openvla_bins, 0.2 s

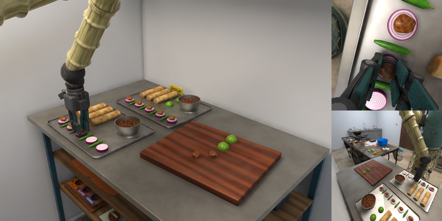R -338 67 1251, 0 90 43, 70 -31 65, 25. Base. Camera 639, 0 -90 -43

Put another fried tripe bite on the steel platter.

128 132 130 128 129 129 84 128 128 128
